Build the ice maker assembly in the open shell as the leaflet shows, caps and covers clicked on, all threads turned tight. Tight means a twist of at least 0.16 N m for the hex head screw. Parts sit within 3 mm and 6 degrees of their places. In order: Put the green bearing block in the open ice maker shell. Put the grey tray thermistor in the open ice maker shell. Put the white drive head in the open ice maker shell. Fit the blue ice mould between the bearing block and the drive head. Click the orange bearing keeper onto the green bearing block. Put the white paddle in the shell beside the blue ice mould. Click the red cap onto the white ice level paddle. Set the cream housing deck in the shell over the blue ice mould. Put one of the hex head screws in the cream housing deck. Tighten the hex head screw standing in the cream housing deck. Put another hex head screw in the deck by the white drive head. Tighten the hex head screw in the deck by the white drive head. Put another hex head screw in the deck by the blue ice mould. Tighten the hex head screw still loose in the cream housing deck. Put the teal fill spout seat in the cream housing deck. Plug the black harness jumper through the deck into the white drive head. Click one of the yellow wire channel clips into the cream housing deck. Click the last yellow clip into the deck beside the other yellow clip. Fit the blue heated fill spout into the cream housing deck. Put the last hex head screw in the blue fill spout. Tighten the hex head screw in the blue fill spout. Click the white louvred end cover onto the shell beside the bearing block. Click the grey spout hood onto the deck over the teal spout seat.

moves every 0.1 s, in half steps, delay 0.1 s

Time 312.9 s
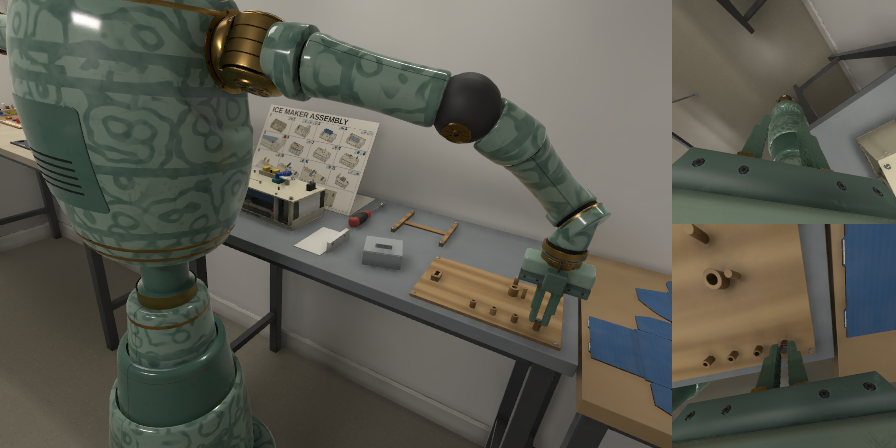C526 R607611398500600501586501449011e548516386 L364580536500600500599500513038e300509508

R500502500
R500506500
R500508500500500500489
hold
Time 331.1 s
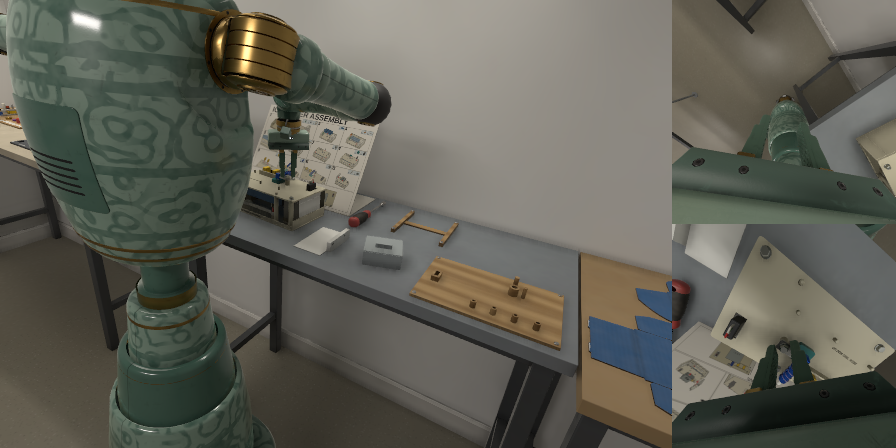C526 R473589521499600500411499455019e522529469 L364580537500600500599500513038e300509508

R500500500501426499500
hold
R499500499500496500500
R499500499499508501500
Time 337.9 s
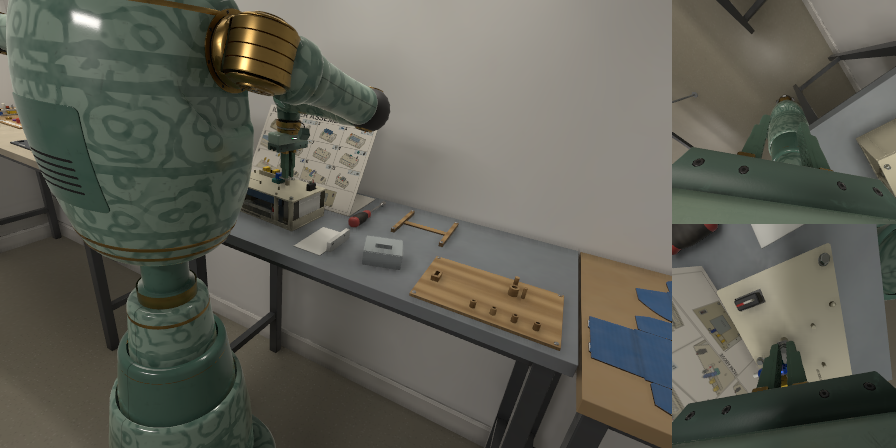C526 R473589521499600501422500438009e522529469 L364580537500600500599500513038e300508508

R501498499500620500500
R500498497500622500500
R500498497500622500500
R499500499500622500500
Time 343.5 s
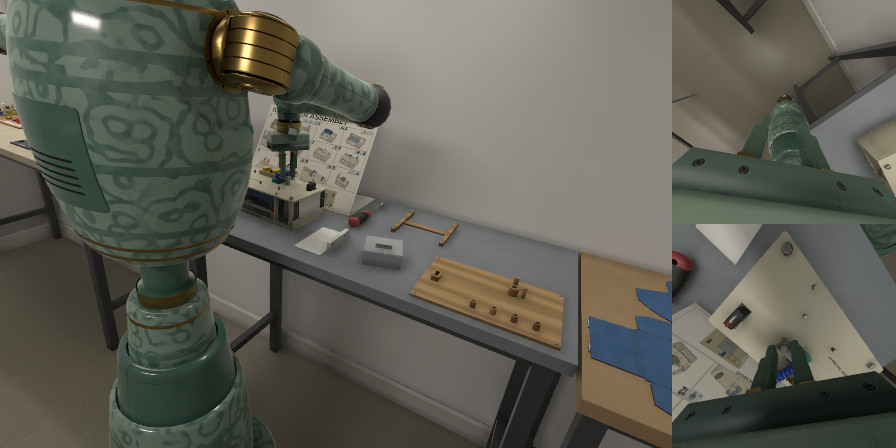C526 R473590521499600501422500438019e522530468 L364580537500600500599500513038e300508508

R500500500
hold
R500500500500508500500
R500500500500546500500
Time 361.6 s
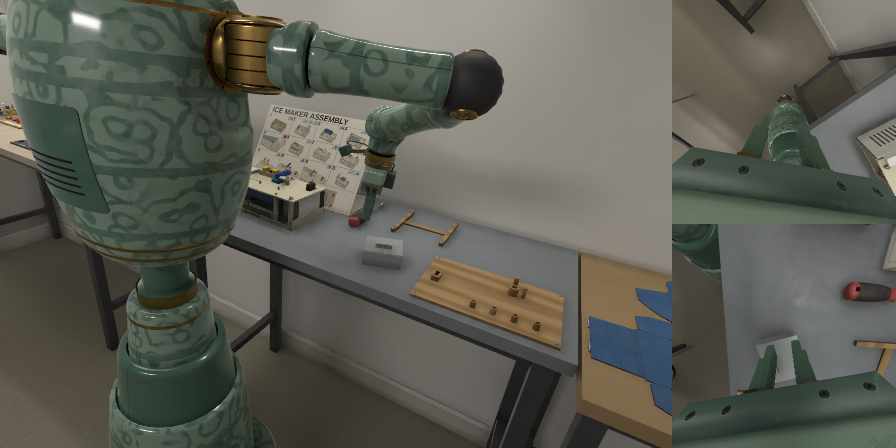C526 R532595462495600504520498598022e551509397 L364580536500600500599500513038e300509508

R542534463493494490500
R529530475495496493500
R515522487
R504512496
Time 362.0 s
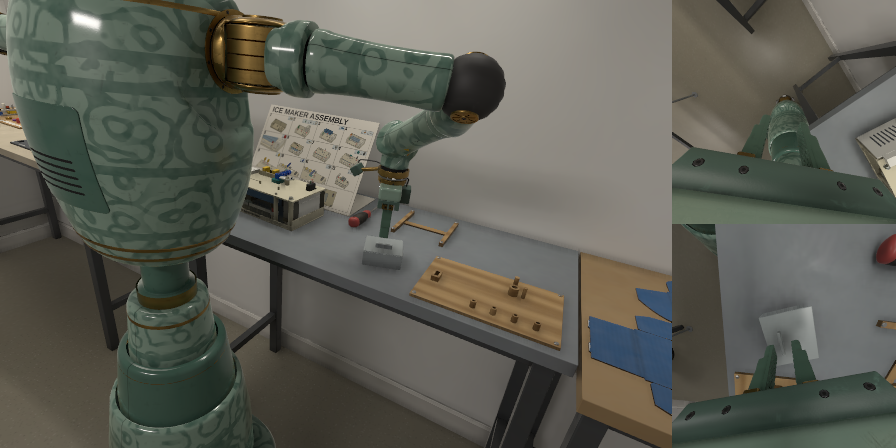C526 R539601456500600500517500599022e551511395 L364580536500600500599500513038e300509508

hold
hold
hold
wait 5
R499512499
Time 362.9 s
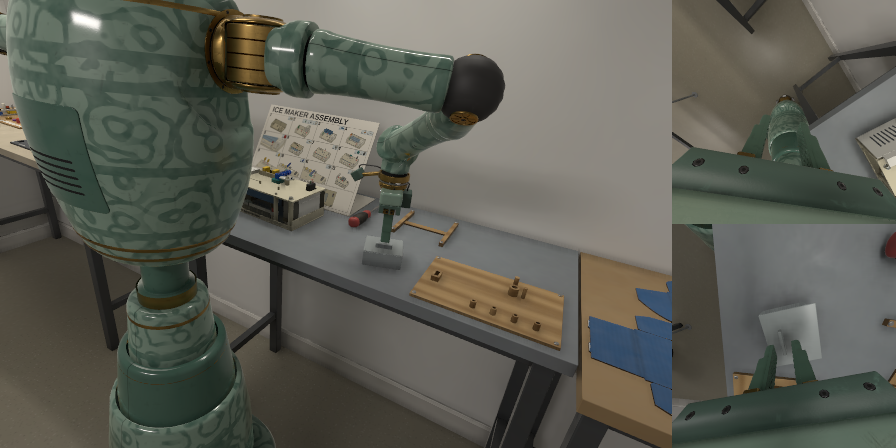C526 R539601456500600500517500599022e551511395 L364580536500600500599500513038e300509508

R497524497500502500500
R497528497
R500524497
R499514499
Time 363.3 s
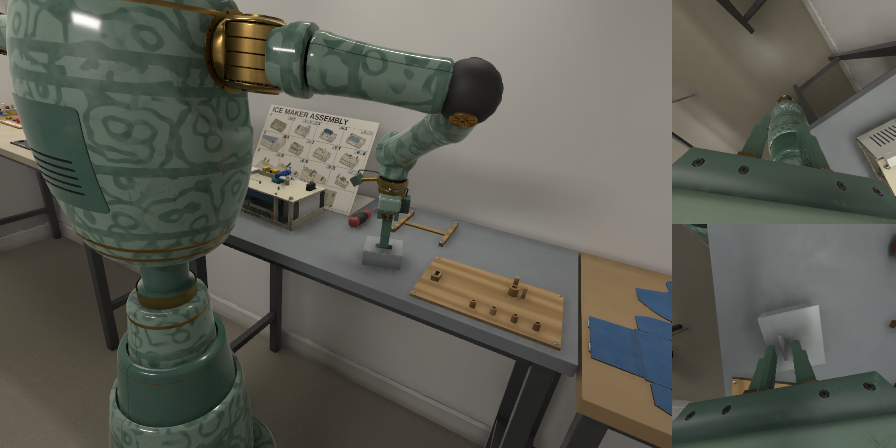C526 R539606456500600500518500598022e551512397 L364580536500600500599500513038e300509508

R500504500
hold
R500500500500500500478
hold
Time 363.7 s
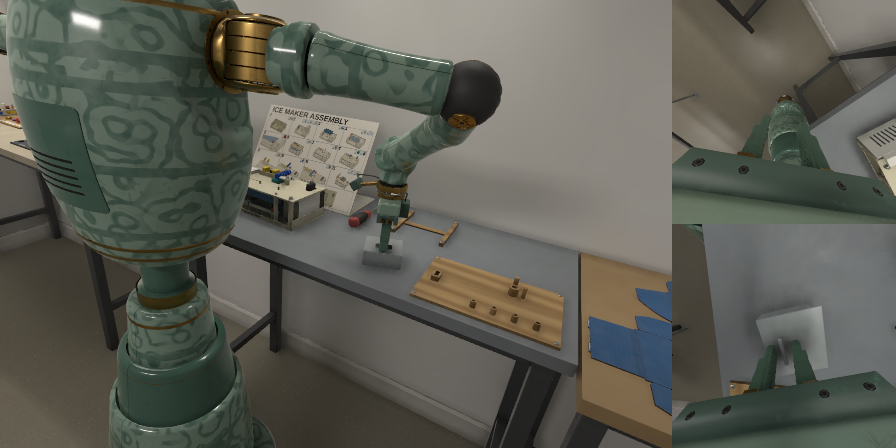C526 R539607456500600500517500598020e551513397 L364580536500600500599500513038e300509508

hold
hold
hold
hold
R499484499
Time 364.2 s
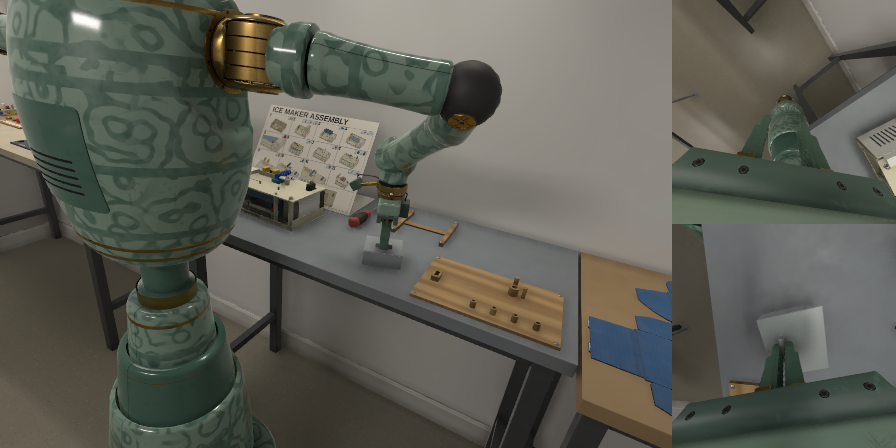C526 R539607456500600500517500598005e551513397 L364580536500600500599500513038e300509508

R496468502
R482444516500502500500
R464428530500506500500
R441422549499510499500
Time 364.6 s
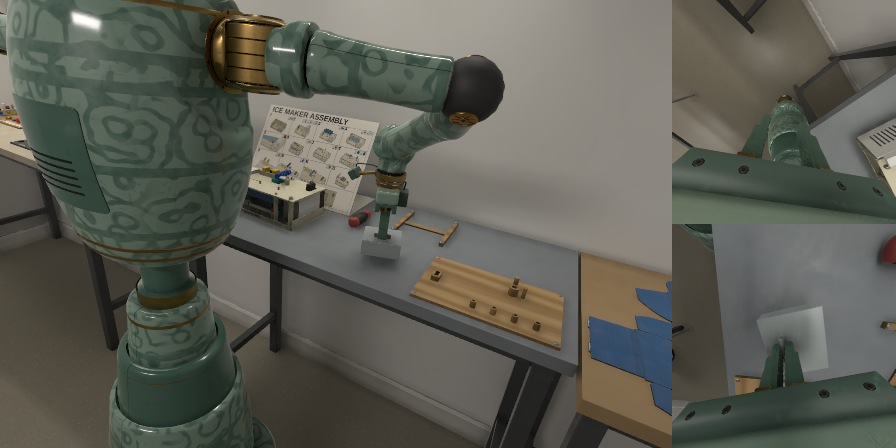C526 R535597459500600500519500598005e551510396 L364580536500600500599500513038e300509508

R423424562500512500500e510476572
R411434573500514500500e508472600
R407442577500516500500e502468616
R401452580500516500500e491468631
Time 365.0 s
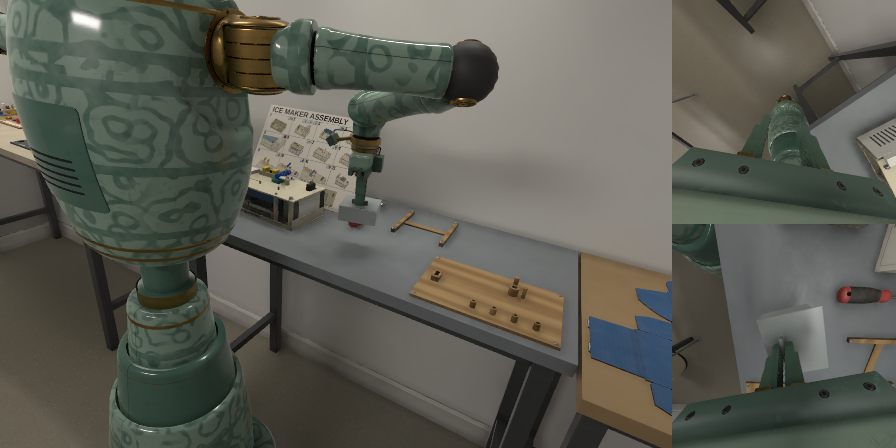C526 R517583473501600499529500596005e552505415 L364580536500600500599500513038e300508508

R400458582501516501500e477470634
R398466580501516501500e464468633
R398470580501516501500e453472628
R399474583501518501500
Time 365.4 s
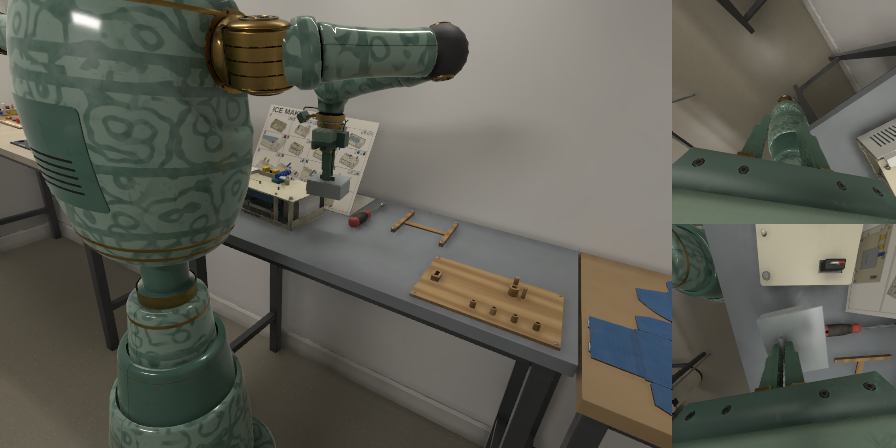C526 R497576490501600499540500592005e545498443 L364580537500600500599500513038e300509508

R399480583501518501500
R403488579501516501500
R409494574503514500500
R420502565503512500500
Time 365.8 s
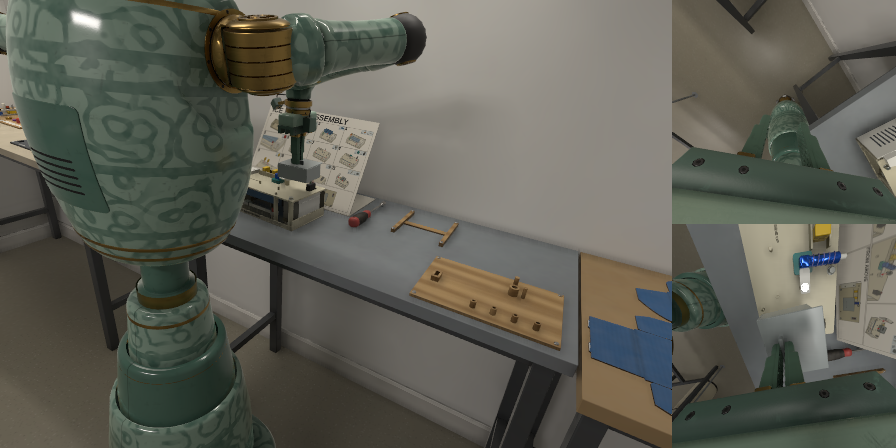C526 R476573506501600499550501587005e530495465 L364580537500600500599500513038e300509508

R430508558501512501500
R442520548501510501500
R455528537501508501500
R474528522
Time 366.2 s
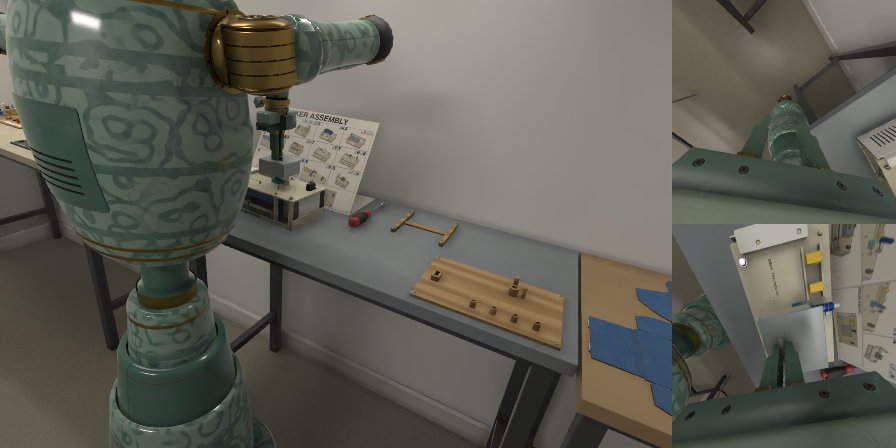C526 R463577517501600499556501583005e518498476 L364580537500600500599500513038e300509508

R489524512
R499514504503502500500
hold
hold
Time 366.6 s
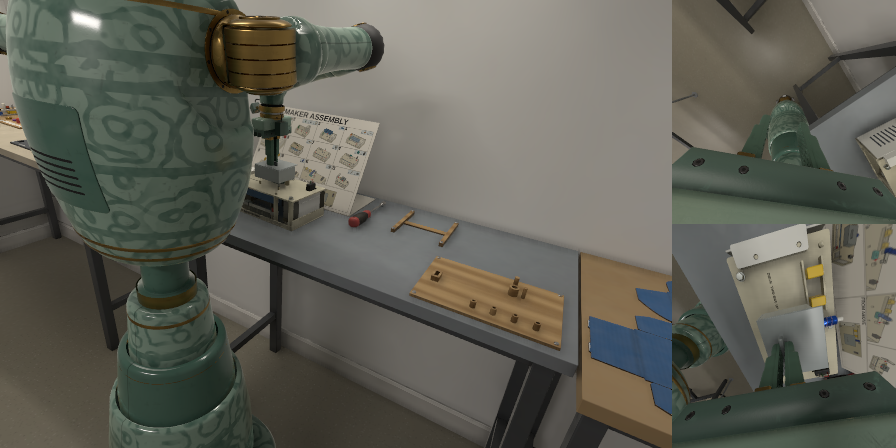C526 R462580518501600500557500582005e516500478 L364580537500600500599500513038e300509508

hold
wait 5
R500510500500498503500
R500520500
R500522500
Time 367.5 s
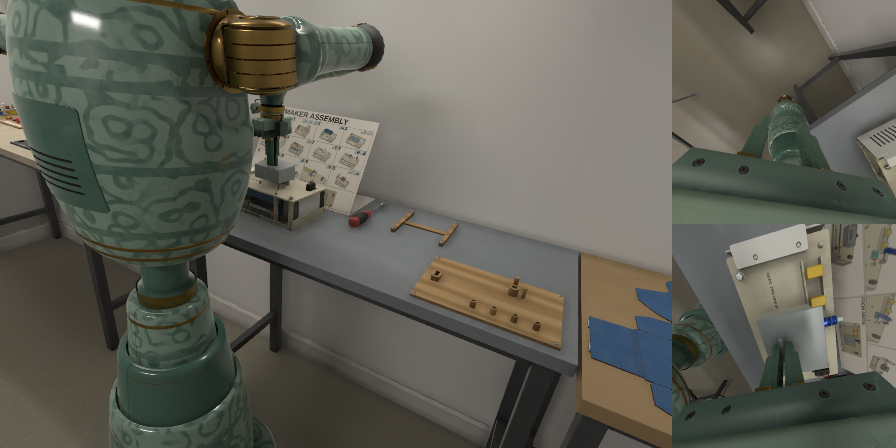C526 R462581518499600500556500583005e517502477 L364580537500600500599500513038e300509508

R500516500
R500510500
hold
hold
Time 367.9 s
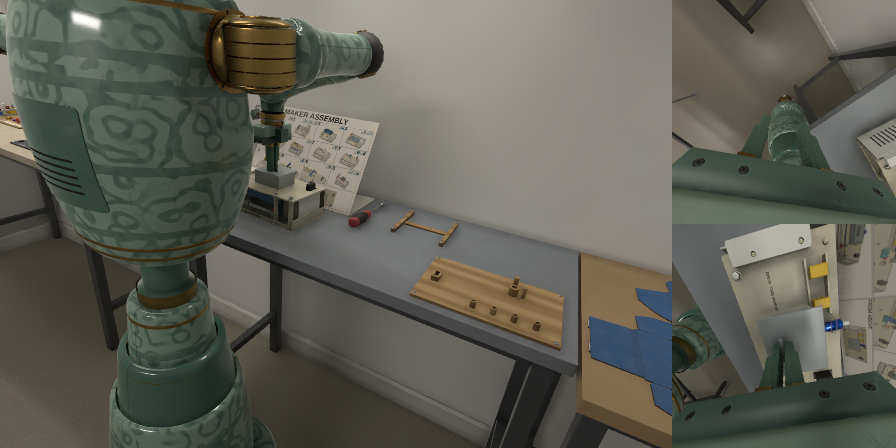C526 R462584518499600500556500583005e516504478 L364580537500600500599500513038e300509508

hold
R501504499
R501510499
R500516500
R499520499
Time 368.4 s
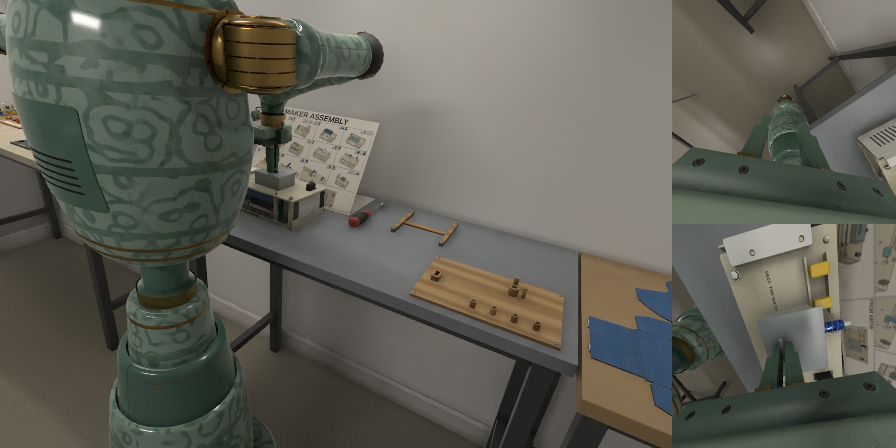C526 R462585518499600500556500583005e516504478 L364580536500600500599500513038e300508508

R499528499
R500532497
R501532499499500501500
hold
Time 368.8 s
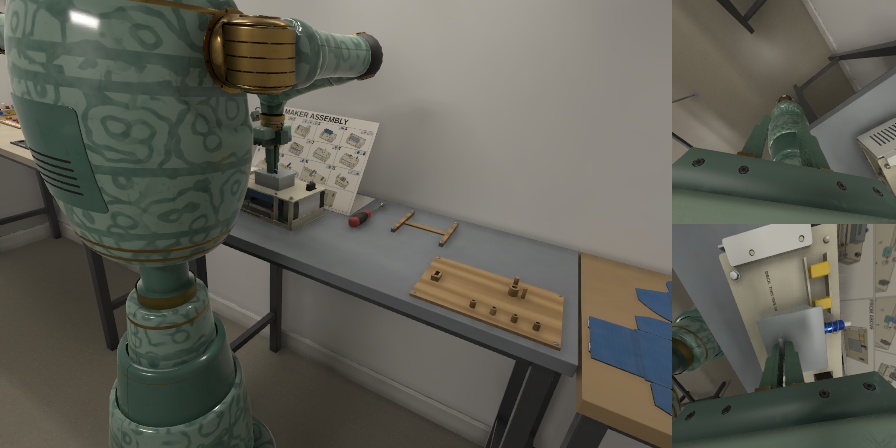C526 R462585518500600501556500583005e516505478 L364580536500600500599500513038e300508508

hold
R501526499
R501518499
R501512499
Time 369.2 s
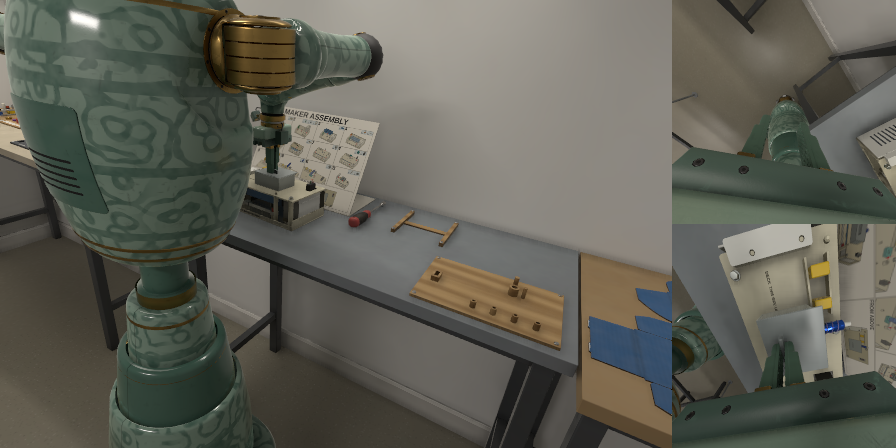C526 R462585518499600500556500583005e516505478 L364580536500600500599500513038e300509508

R500508500
R500504500
R500502500
R500498500
R500496500
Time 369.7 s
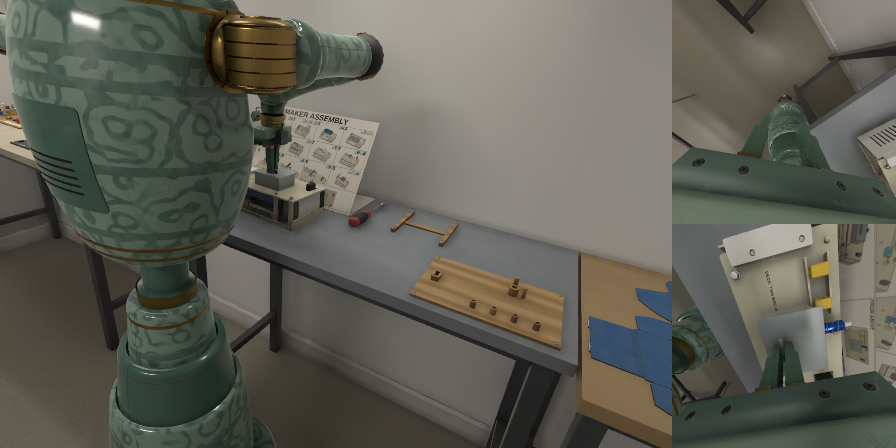C526 R462585518499600500556501583005e516505478 L364580537500600500599500513038e300509508

hold
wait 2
R500500500500500500510
hold
hold
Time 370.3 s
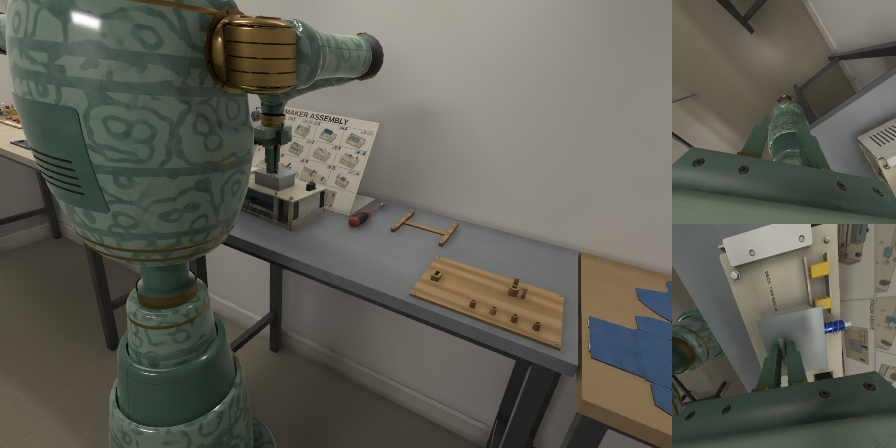C526 R462585518499600500556501583015e516505478 L364580537500600500599500513038e300508508

R500500497
R500498497
R500486497
R504474496
R522462479500504500500
